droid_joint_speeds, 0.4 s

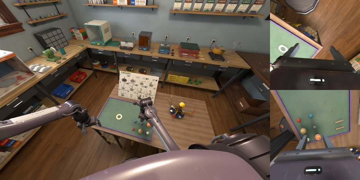R joints -4 2 -12 101 11 -96 134, 425 -172 152, 0 0 -100, 72 -69 0, 55. L joints 76 42 -113 87 -57 -9 135, 458 235 139, 0 0 -100, 0 100 0, 110. Torso joints 925. Base. Camera 132 -19 855, 64 -17 -75, -26 -97 0

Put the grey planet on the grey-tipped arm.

[-0.01, -0.03, 0.02, -0.16, 0.01, 0.16, -0.03, 0.50, 0.00, 0.00, 0.00, 0.00, 0.00, 0.00, 0.00, 0.00, 0.000, 0.000, 0.000, 0.000]
